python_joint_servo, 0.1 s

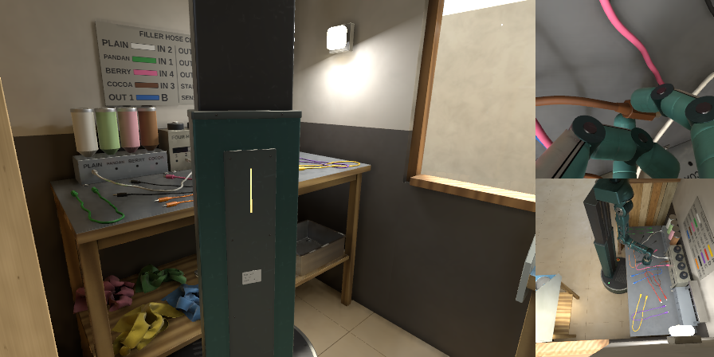R joints 14 -6 99 -13 -91 -97, 339 -20 45, 6 45 -89, 11 88 45, 22, tips 0 29 106, 13 7 150, -12 7 150. Torso joints 792. Base. Camera -789 169 298, 92 -31 -25, -32 -95 1
arm.servo_j([0.240, -0.110, 1.733, -0.224, -1.593, -1.695])
arm.gripper.move(0.022)
arm.move_thumb(0.000, 0.029, 0.106)
arm.move_index(0.013, 0.007, 0.150)
arm.move_middle(-0.012, 0.007, 0.150)
torso.move(0.792)
base.move(0.000, 0.000, 0.000)

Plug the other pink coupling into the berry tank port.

arm.servo_j([0.216, -0.127, 1.753, -0.225, -1.652, -1.451])
arm.gripper.move(0.007)
arm.move_index(-0.009, -0.005, 0.135)
arm.move_middle(0.010, -0.006, 0.134)
